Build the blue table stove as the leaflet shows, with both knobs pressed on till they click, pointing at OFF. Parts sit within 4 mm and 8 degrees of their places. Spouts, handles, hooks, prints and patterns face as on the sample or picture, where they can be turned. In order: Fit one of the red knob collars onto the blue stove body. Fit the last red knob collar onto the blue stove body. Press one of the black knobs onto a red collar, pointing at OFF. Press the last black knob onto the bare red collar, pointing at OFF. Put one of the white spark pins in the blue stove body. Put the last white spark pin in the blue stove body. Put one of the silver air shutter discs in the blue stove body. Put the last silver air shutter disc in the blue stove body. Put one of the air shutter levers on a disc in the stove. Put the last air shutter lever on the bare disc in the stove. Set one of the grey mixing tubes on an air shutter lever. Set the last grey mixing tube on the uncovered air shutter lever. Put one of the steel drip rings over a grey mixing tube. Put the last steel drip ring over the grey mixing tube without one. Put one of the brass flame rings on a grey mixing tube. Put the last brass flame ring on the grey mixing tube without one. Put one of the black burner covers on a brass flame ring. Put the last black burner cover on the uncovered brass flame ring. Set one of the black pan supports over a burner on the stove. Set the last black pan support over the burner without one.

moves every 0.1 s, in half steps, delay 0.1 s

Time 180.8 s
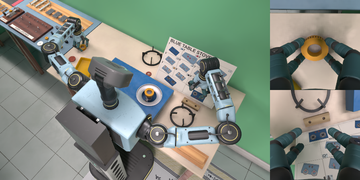C558 R581737396500600499437500578050t519467631i519533631m481533631r481467631e589700322 L397774518500600500559500581037t519526631i519473631m481472631r481527631e379710444

L537446456
L556442435
L570446419499500498500
L577452410
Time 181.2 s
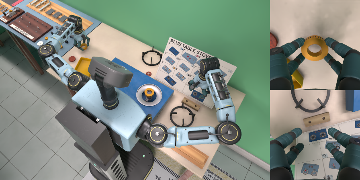C558 R581737395500600499437500578050t519467631i519533631m481533631r481467631e589700322 L404765511500600501559500581037t519526631i519473631m481472631r481527631e374712438

L581458407
L582462404e491514484
L582466404
L582468404
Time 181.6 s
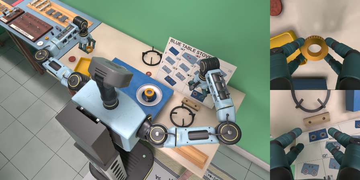C558 R581737395500600499437500578050t519467631i519533631m481533631r481467631e589701322 L418758495500600501559499581037t519526631i519473631m481472631r481527631e371714434

L582468404
L582470404
L582470404
L584470404
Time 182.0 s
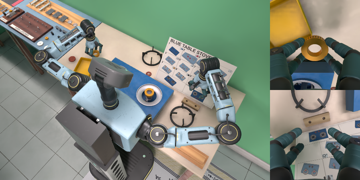C558 R581737395500600499437500578050t519467631i519533631m481533631r481467631e589701322 L432752479500600501559499581037t519526631i519473631m481472631r481527631e371713435

L584470404
L583472402
L583474402
L583478402
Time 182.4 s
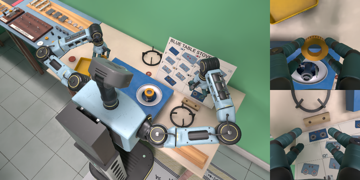C558 R581737395500600499437500578050t519467631i519533631m481533631r481467631e589701322 L447747463500600501559499581037t519526631i519473631m481472631r481527631e376708441

L582484404e557446545
L579494407e561440542
L564508422
L547520442
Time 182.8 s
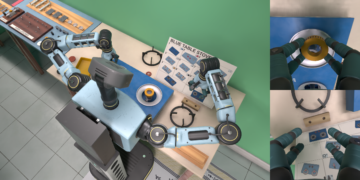C558 R581737395500600499437500578050t519467631i519533631m481533631r481467631e589700322 L459744449500600501559499581037t519526631i519473631m481472631r481527631e384701447

L525520465
hold
L502506493
hold
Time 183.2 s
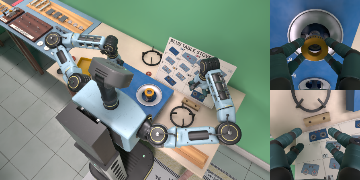C558 R581737395500600499437500577050t519467631i519533631m481533631r481467631e589701322 L465747442500600500559500581037t519526631i519473631m481472631r481527631e389697450

hold
hold
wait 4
L498510501
L499516502
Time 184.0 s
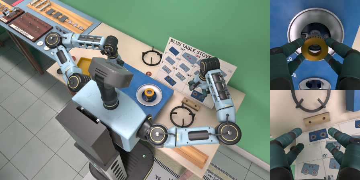C558 R581737395500600500437500578050t519467631i519533631m481533631r481467631e589701322 L465747441500600500559500581037t519526631i519473631m481472631r481527631e389698450

L499518502
L498516501
L499516498
L499516498500500500500
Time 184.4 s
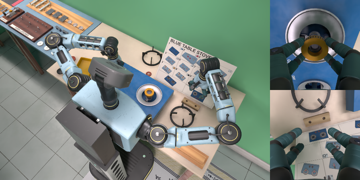C558 R581737395500600500437500578050t519467631i519533631m481533631r481467631e589701322 L465750442500600500559500581037t519526631i519473631m481472631r481527631e389699450

hold
hold
hold
hold
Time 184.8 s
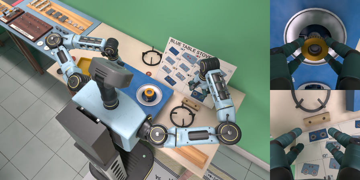C558 R581737395500600500437500578050t519467631i519533631m481533631r481467631e589701322 L465752442500600500559500581037t519526631i519473631m481472631r481527631e389699451

L499504498t499495499i500508498m500509498r500492498
L499506498t500501500i500501500m500501500r500501500
Lt500502500i500498500m500498500r500502500
L496500499t500504500i500496500m500496500r500504500
L489480505t500510500i500489500m500489500r500510500
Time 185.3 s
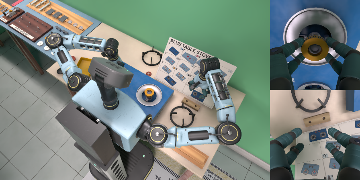C558 R581737395500600500437500578050t519467631i519533631m481533631r481467631e589701322 L465752442500600500559500581042t519529631i519471631m481470631r481529631e389699451

L475462516t500511500i500488500m500489500r500512500
L450462534500498500500t500508500i500492500m500493500r500509500
L421476551500496500500r500504500
L402496563501492502500
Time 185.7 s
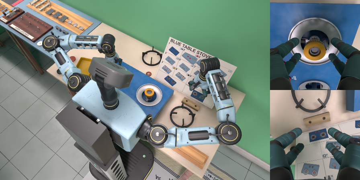C558 R581737395500600500437500578050t519467631i519533631m481533631r481467631e589701322 L458746447501600500558500581062t519539631i519461631m481461631r481539631e382703446

L393508568501492502500t499500500
L389518569501490502500
L389522567501490502500e448562430
L387524561501490504500
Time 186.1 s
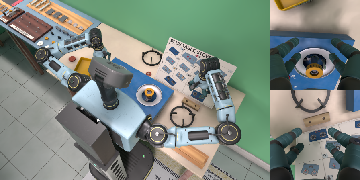C558 R581737395500600500437500578050t519467631i519533631m481533631r481467631e589701322 L440748459501600499554500584062t518539631i519461631m481461631r481539631e370714433

L384526552501490504500
L379528543501490504500e463528425
L376528533501490502500e461506418
L373526521502490501500e463488411
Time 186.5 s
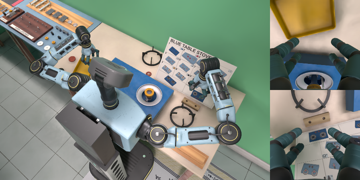C558 R581737395500600499437500578050t519467631i519533631m481533631r481467631e589701322 L419752467501600499549501587062t518539631i519461631m481461631r481539631e364721420

L370524512503488503500e466474408
L369522502503488503500e472464408
L369524495501490504500e480462414
L371524489501490504500e485464417
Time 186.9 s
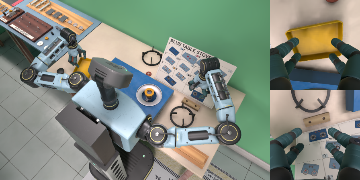C558 R581737395500600500437500578050t519467631i519533631m481533631r481467631e589701322 L400756469501600499543500590062t518539631i519461631m481461631r481539631e359718408

L371524482501492504500e492474425
L373528480501492504500e497490434
L381528479501492502500e500502444
L401534484
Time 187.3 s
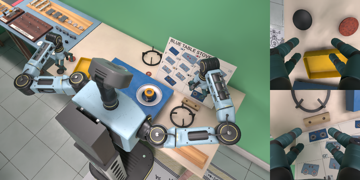C558 R581737395500600500437500578050t519467631i519533631m481533631r481467631e589701322 L375761466500600499538500592062t518539631i519461631m481461631r481539631e358714392

L427536486
L458528492501498502500
L480514496
L495504497
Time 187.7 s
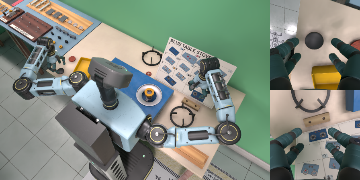C558 R581737395500600499437500578050t519467631i519533631m481533631r481467631e589700322 L366765464500600499536501593062t518539631i519461631m481461631r481539631e358714388

hold
hold
hold
L501516498t500495500i500505500m500505500r500495500
L503530495
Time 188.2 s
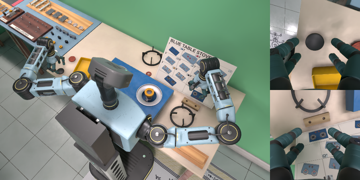C558 R581737395500600499437500577050t519467631i519533631m481533631r481467631e589700322 L366766464500600500536501593061t518539631i519461631m481461631r481539631e358714388

L503542495t500495500i500505500r500495500
L501544496t500495500i500505500m500505500r500495500
L501536498t500495500i500505500m500505500r500495500
L500524500t500495500i500505500m500505500r500495500e501512502
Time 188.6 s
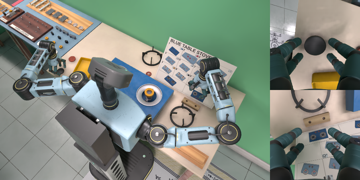C558 R581737395500600499437500577050t519467631i519533631m481533631r481467631e589700322 L366773464500600499536501593048t518532631i519467631m481467631r481533631e358714388

L499512498t500495500i500505500m500505500r500495500e501512496
L499506498t500495500i500505500m500505500r500495500e501508496
Lt500495500i500505500m500505500r500495500e500498500
Lt500495500i500505500m500505500r500495500
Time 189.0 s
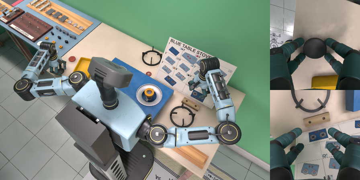C558 R581737395500600499437500577050t519467631i519533631m481533631r481467631e589700322 L366774464500600500536500593037t518526631i519473631m481473631r481528631e358716388

Lt500495500i500505500m500506500r500495500
Lt500501500i500501500m500501500r500495500
Lt500499500i500502500m500503500r500498500
Lt500495498i500508498m500509497r500493498
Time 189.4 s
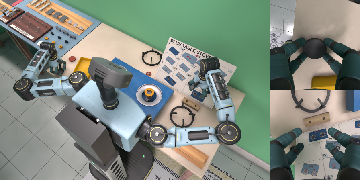C558 R581737395500600499437500578050t519467631i519533631m481533631r481467631e589700322 L366774464500600500536501593035t518525631i519474631m481474632r481525631e358715388

Lt500490497i500514496m500515495r500487496
Lt500491498i500512497m500513496r500488497
Lr500489497
L501496498
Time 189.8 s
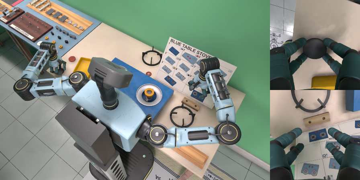C558 R581737395500600499437500578050t519467631i519533631m481533631r481467631e589700322 L366774464500600500536501593032t519523631i519476631m481476631r481524631e358715388

L506476498
L516452497
L545434497
L574428497t500492498i500512497m500512497r500488497e498492515
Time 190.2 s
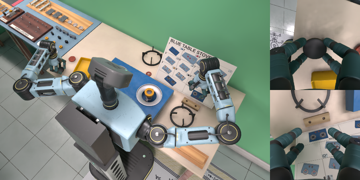C558 R581737395500600499437500578050t519467631i519533631m481533631r481467631e589700322 L369768464500600500536500593032t519523631i519476631m481476631r481524631e358714388

L601436495t500491497i500514496m500514496r500487496e497496526
Re499496498 L615446495t500490497i500515495m500516495r500485495e497500539
L623458492t500489497i500516495r500484495e497500547
L625464494m500517495e502498562
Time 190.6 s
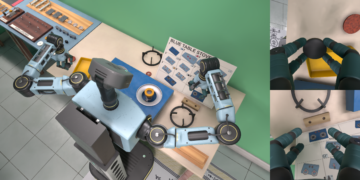C558 R581737395500600499437500578050t519467631i519533631m481533631r481467631e589700322 L388757463499600500536500593031t519523631i519476631m481476631r481523631e357713394

L628472489
L627472485
L628474480
L626472475501500498500
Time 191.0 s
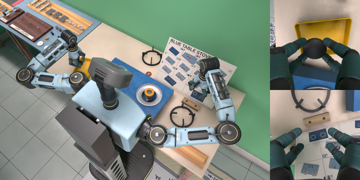C558 R581737395500600499437500577050t519467631i519533631m481533631r481467631e589700322 L410752461499600500536501593031t519523631i519476631m481476631r481523631e359712407

L626472468
L625472463
L623472459
L622472455
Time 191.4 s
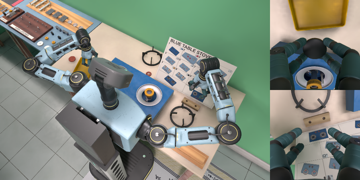C558 R581737395500600499437500578050t519467631i519533631m481533631r481467631e589700322 L431747456499600501536500593031t519523631i519476631m481476631r481523631e364710424

L620474449
L620476447
L619484445e600486604
L614494447
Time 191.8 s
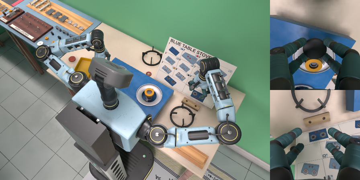C558 R581737395500600499437500578050t519467631i519533631m481533631r481467631e589700322 L452742448499600501536500593031t519523631i519476631m481476631r481523631e379708444

L591512456
L566528468
L536526481
hold
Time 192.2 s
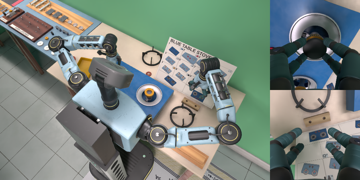C558 R581737395500600499437500577050t519467631i519533631m481533631r481467631e589700322 L465745442499600501536500593031t519523631i519476631m481476631r481523631e392707453

hold
L499504498499500498500
hold
hold
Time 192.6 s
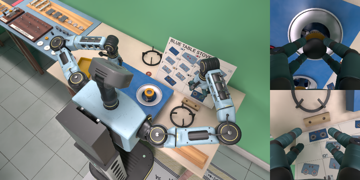C558 R581737395500600500437500578050t519467631i519533631m481533631r481467631e589700322 L466746442500600500536500593031t519523631i519476631m481476631r481523631e392707453

L498508501
L496514501
L496520501498500501500
L498520501
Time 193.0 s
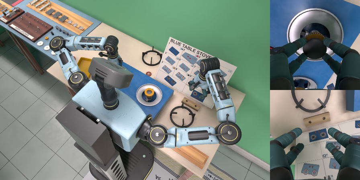C558 R581737395500600500437500578050t519467631i519533631m481533631r481467631e589700322 L465748442500600500536500593031t519523631i519476631m481476631r481523631e391708453

L500514500
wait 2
Lt499490497i501516495m501516495r501484495
hold
R503502497 Lt499493498i501512497m501512497r501488497
R519506486500502500500 L499504498t500497499i500504499m500504499r500496499
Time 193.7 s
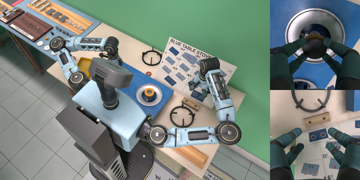C558 R581737395500600500437500578050t519467631i519533631m481533631r481467631e589700322 L466749442500600499536501593031t519523631i519476631m481476631r481523631e391708453

R540512473500504500500 L499506498t500501500i500499500m500499500r500501500
R565520460501508502500 Lt501503500i500497500m500497500r500503500
R583524450501510502500 Lt500504500i500495500m500496500r500505500
R594528445501514502500 Li500496500
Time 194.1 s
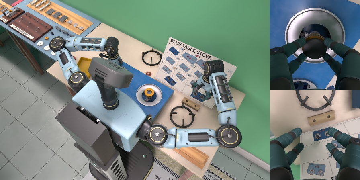C558 R587738392499600500438500579050t519467631i519533631m481533631r481467631e589702318 L466750442500600499536501593034t519525631i519475631m481474631r481525631e391708453

R598528443500516500500 L498500499i500496500m500497500
R598530445500516500500 L498478501t500501500
R600530449502516499500 L502456506m500499500
R602534459502516501500e499506490 L516446533500496500500t500501500
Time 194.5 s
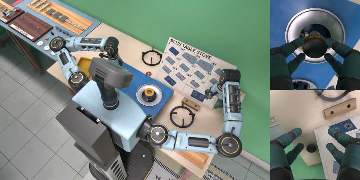C558 R604743383497600500446498584050t519467631i519533631m481533631r481467631e588705310 L465749442500600499536501593041t519528631i519471631m481471631r481529631e391708453

R604540471502518501500e502504508 L532454564500492500500
R604546492500516500500e505500530 L544468591502486499500t500501500
R600550512500516500500 L548480605502484499500
R587552539500514500500 L549486608502482499500
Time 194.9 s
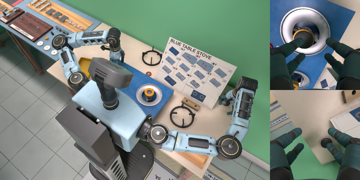C558 R624751378495600502455496589050t519467631i519533631m481533631r481467631e589706313 L471740453500600499531501595042t519529631i519470631m481471631r481529631e399706457

R572554560502514499500 L549488608502480499500t500501500
R548558577501510498500 L551492606502480499500
R525556584501508498500 L548494603504482499500
R497548574 L541496588504486499500
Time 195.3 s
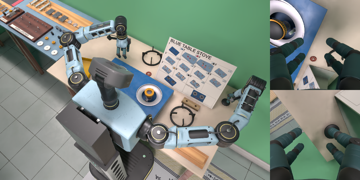C558 R636760388494600502462496592050t519467631i519533631m481533631r481467631e589709330 L480737472499600499520501598043t519529631i519470631m481471631r481529631e409705460

R477534557 L531496568504490499500
R474518533 L518498540
R484508515
hold
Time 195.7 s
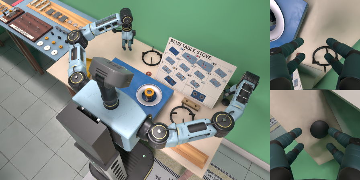C558 R634766397495600503463496593050t519467631i519533631m481533631r481467631e589710335 L485737483500600499515501599043t519530631i519470631m481471631r481529631e416704461

hold
hold
R492510502
R490522507
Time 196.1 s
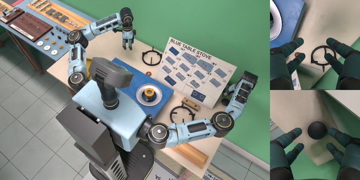C558 R634766398495600503463496593050t519467631i519533631m481533631r481467631e589711335 L486737484500600500515500599043t519530631i519470631m481471631r481529631e416704461

R490536507
R491542505
R494536502
R496522499
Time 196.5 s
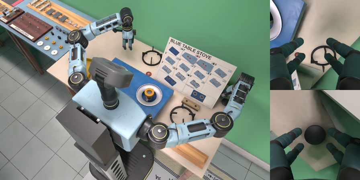C558 R632772399495600503463496593050t519467631i519533631m481533631r481467631e589713336 L486737484500600500515500599043t519530631i519470631m481471631r481529631e415704461

R498510499
hold
hold
R500504500t500505500i500495500m500495500r500505500
R500506500
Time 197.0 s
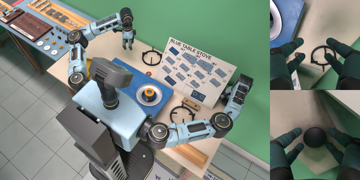C558 R632773399495600503463496593050t519467631i519533631m481533631r481467631e589714336 L486737484500600500515500599043t519530631i519470631m481471631r481529631e415704461

R498506501t500505500m500495500r500505500
R498504499499500498500t500505500i500495500m500495500r500505500
Rt500505500i500495500m500495500r500505500
Rt500505500i500495500m500495500r500505500
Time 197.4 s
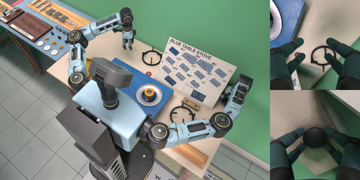C558 R632774399496600503463496593038t519473631i519528631m481527631r481472631e589714336 L486737484500600500515500599043t519530631i519470631m481471631r481529631e415704461

Rt499500500i500495500m500495500r500505500
Rt500499500i500501500m500500499r500505500
Rt500504499i500496499m500495499r500505499
Rt500509498i500490497m500489497r500511497
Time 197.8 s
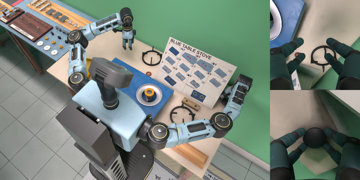C558 R632774399496600502463496593036t519474631i519526631m481526631r481475632e589714336 L485737484500600500515500599043t519530631i519470631m481471631r481529631e416704461

Rt500511497i500485496m500484496r500514496
Rt500508498i500488497m500487497r500511497
hold
R499498498 Lt500496500i500504500m500505500r500495500
R503482491m500488497
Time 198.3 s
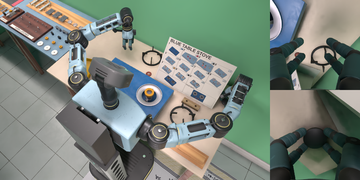C558 R632774399496600503463496593032t519476631i519524631m481524631r481477631e589714336 L486737484500600500515500599043t519530631i519470631m481471631r481529631e415704461

R511460480e503478491 Lt500496500i500504500
R516442456e503468468 Lt500499500i500501500m500502500r500499500
R513434431 Lt500496500i500506499m500507499r500494499
R487432414t500508498i500487497m500486496r500512496 Lt500498500i500502500m500501500r500499500
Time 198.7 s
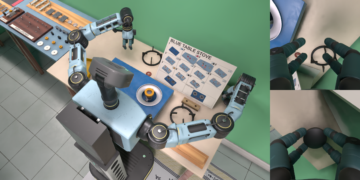C558 R635767395496600503463496593032t519476631i519524631m481524631r481477631e589710331 L486737484500600500515500599036t519526631i519474631m481475631r481525631e415704461

R458432410t500509497i500486496m500485495r500514495 Lt500497500i500506500m500506499r500494499
R434434413t500511497i500484495m500483494r500516495 Lt500500501i500500501m500498501r500502501
R420436420r500515495 Lt500501500m500498500
R405440435501500502500t499510497
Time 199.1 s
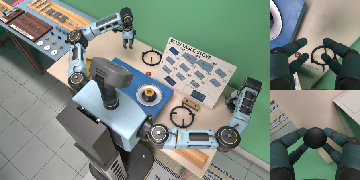C558 R628755380497600503463496593031t519477630i519524631m481524631r481477631e589707311 L486737484500600500515500599030t519523631i519478631m481479631r481522631e416704461

R395448448 Lm500498500
R384456470 Lr500501500
R378462489499498502500
R373470507
